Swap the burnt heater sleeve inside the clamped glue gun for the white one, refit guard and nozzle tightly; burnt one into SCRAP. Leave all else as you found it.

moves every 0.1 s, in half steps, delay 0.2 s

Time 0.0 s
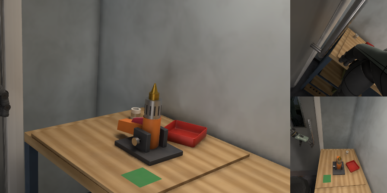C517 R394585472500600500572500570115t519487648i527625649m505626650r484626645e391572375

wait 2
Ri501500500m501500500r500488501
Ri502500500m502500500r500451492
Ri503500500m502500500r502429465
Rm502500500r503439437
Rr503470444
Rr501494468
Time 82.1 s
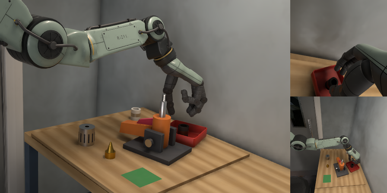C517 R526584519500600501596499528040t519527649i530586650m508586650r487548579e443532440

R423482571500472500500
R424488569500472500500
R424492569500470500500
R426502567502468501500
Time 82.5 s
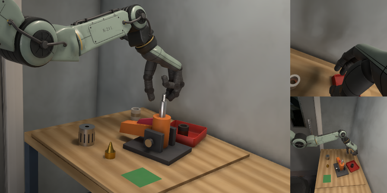C517 R512580532501600500589500545040t519527649i530586650m508586650r487548580e438532444

R435514562502470501500
R459532537502480501500
R482542515
R497530500
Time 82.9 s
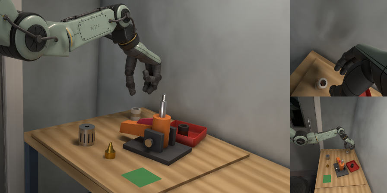C517 R496583547501600500576500565040t519527649i530586650m508586650r487548580e432530449

R503510500
R501500498500500500500
hold
R500504500
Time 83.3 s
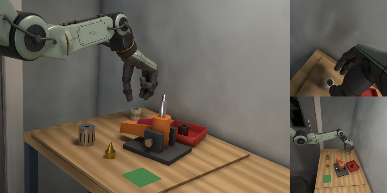C517 R496587547500600500576500565040t519527649i530586650m508586650r487548580e432530449

R502520501
R503536502
R502544501
R500546500t500502500i500499500m500498500
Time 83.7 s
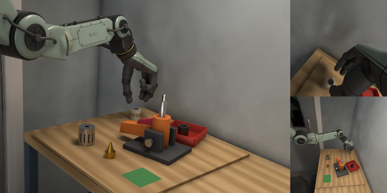C517 R496590547500600500576500565040t519527649i530586650m508586650r487548580e432530450

R500542500t500505500i500496500m500495500
R500534500m500495500
R500518500t500505500i500496500m500495500
Rt500504500i500496500m500495500
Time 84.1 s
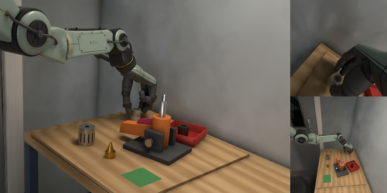C517 R496599547500600500576500565035t519530649i530584650m508583650r487548580e433528451

Rt500504500i500496500m500495500
Rt500504500i500496500m500495500
Rt500499500i500496500m500500499
Rt501505499i500499500m500498499
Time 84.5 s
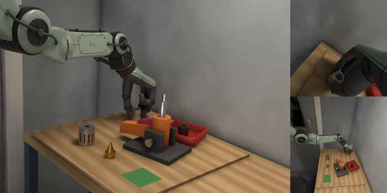C517 R496601547500600500576500565027t519533649i530579650m508578650r487548580e433527451

Rt501512497i500497499m500495498r500500497
Rt502516496i499496499m500493498r500500496
Rt501512497m500494498
Ri499495499m500493498r500500496
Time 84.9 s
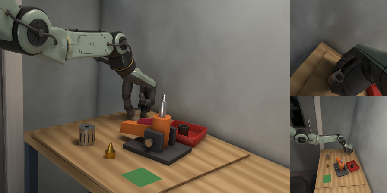C517 R496601547500600500576500565024t520535649i531579650m508577650r487548578e433527451

R500494500t500511497i499494498
R500474500t500512497r500500497
R500452500r500501497
R500436500t500513497r500501497
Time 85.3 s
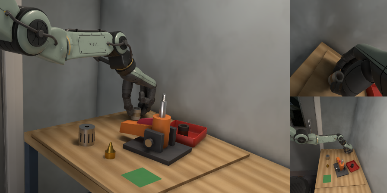C517 R496600547500600500576500565024t520535649i530578650m508577650r487548574e433528451

R501428498t500514496i500494498m500492497r500501497
R503416492t500516496i499493498r500501497
R504406483499498502500
R509404470m499491497r500501498
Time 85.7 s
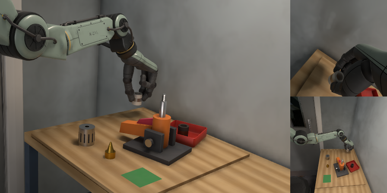C517 R496583547500600500576499565023t520535649i531578649m508577650r487550570e432530449

R515408454500496500500r500502499
R519422438
R524436424499496502500
R526450415
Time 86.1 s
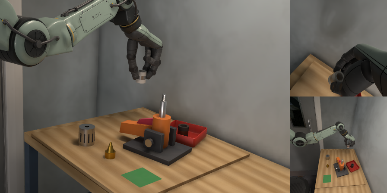C517 R499563537501600501574499567023t520535649i530578649m508577650r487552568e434534445

R527460409497496500500
R530470406497494500500
R531476404
R530486401499496502500
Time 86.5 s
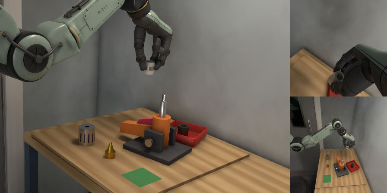C517 R504554520501600501572499569023t520535649i530578649m508577650r487552568e437538438

R531494400499494502500
R531502400499494502500
R529510410499496502500
R518528439
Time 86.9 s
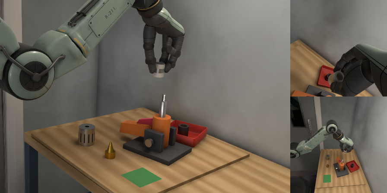C517 R510551499501600501569499572023t520535649i530578649m508577650r487552568e441544427

R508538471497498500500
R503526492
R501510498
hold
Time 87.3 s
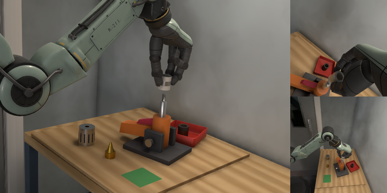C517 R514557487500600500568500573023t520535649i530578649m508577650r487552568e441549418

hold
Rt499516495
hold
R499512502
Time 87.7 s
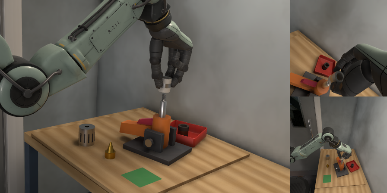C517 R514558487500600500568500573023t520535649i530578649m508577650r487552568e441549418

R500530500
R501538498
R501534498
R500530500
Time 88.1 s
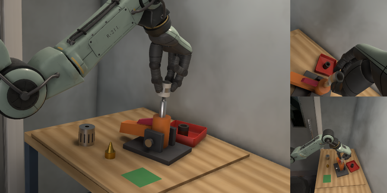C517 R514563487500600500568500573023t519535648i530578649m508577650r487552568e439551417

R500530500
R500534500
R500538500
R500532500
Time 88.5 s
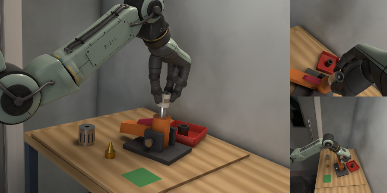C517 R514569487500600500568500573023t519535648i530578649m508577650r487552568e438552415

R500522500
R500514500
hold
hold
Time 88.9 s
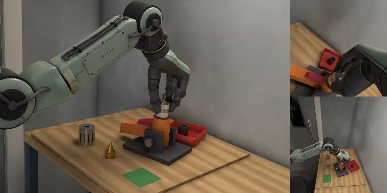C517 R514576487500600500568500573023t519535648i530578649m508577650r487552568e435554414

Rt500515496
Rt500507498i500497499m500496498
Rt500499500i500501500m500499500
Rm500501500
Ri500501500m500501500
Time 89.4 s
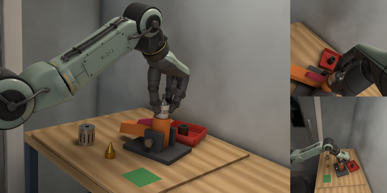C517 R514576487500600500568500573025t519534648i531578649m508577650r487552568e435554414

Rt500500499i500501500m500501500
R500494500t500499500i500502500m500502500
R500476500t500495500i500506500m500506500r500499501
R500454500t500492500i500507500m500508499r500498505
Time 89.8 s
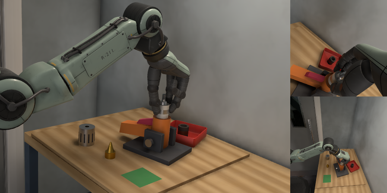C517 R514576487500600500568500573027t519533648i531580649m508579650r487552568e435554414

R498442499t500494500r500497508
R497438500t500499500i500501500m500501500r500497508
R484440501500498500500t500498500i500502500m500502500r500499506
R465442505500496500500t500495500i500505500m500505500r500500504
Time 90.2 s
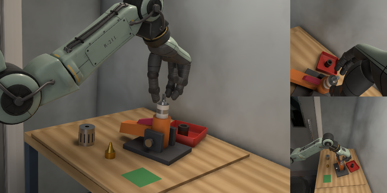C517 R514565487500600500568500573041t519526648i531587650m508586649r487549574e438552416

R435464506499494502500t500493500i500506500m500506500r500500503
R409490507499492502500i500504500
R399508507499490502500
R398518509499490502500
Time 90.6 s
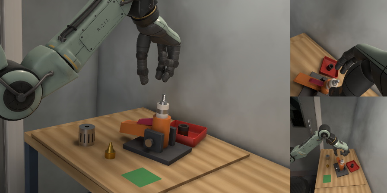C517 R501556488501600500565499576052t519521648i531592650m508591650r487548579e434553418

R401528509499492502500
R405536506499492502500
R412548507499492502500
R419558507499492502500
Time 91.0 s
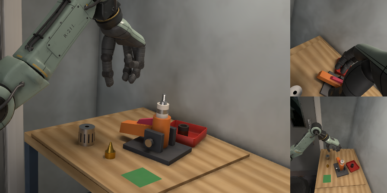C517 R481560490501600500560500580053t519520648i531592650m508591650r487548580e425558415

R436574504502492501500
R456582503502494501500
R477574501
R493558500
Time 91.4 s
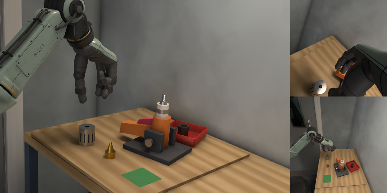C517 R466574491500600500556500583053t519520648i531592650m508591650r487548580e412565407

R500532500
R500510500
hold
hold
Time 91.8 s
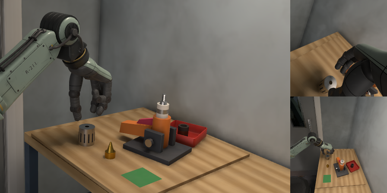C517 R464584491500600500555500583053t519520648i531592650m508592650r487548580e407568402

R501518498
R501536498
R500544500
R500546500t500503500i500499500m500498500
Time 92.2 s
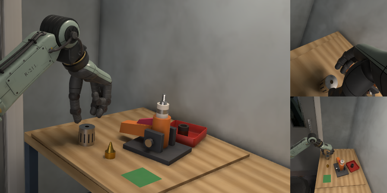C517 R464588491500600500555500583053t519520648i531592650m508592650r487548580e406568400

R498542499t500506500i500496500m500495500
R498536499
R500520500t500504500i500496500m500495500
Rt500503500i500496500m500495500
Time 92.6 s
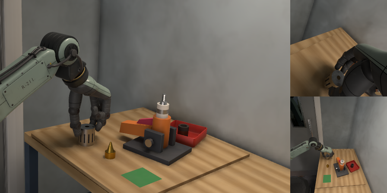C517 R464598491500600500555500583045t519525648i531589650m508588650r487548580e404569397

R500500500t500503500i500496500m500495500
Rt500503500i500496500m501500500
Rt500499500i500496500
Rm500501500
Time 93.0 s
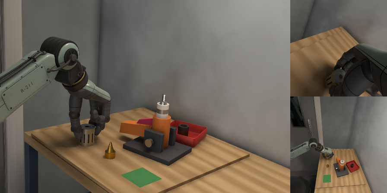C517 R464598491500600500555500583039t519526649i531585650m508584650r487548580e403569397

Rt500504499i500499500m500496499
Rt501512498i500498499m499494498r500500497
Rt501515497i499497499m500493498r500500496
Rt501512498
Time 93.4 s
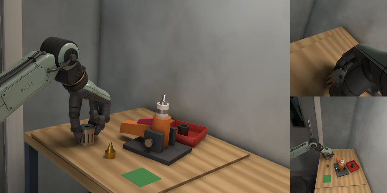C517 R464598491500600500555500583038t519526648i531584650m508584650r487548579e403569397

R500496500i499496499r500500496
R500476500
R500452500i500495499r500500497
R502434501t500512498m500493498r500501497
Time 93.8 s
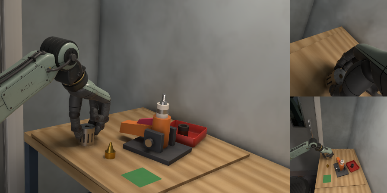C517 R463598491500600500555500583037t520528648i530584649m508584650r487548575e403569397

R502426501t500513497r500501497
R506414499t501515497i499494499m499492498r500501497
R513402499i499493499r500501497
R524398500
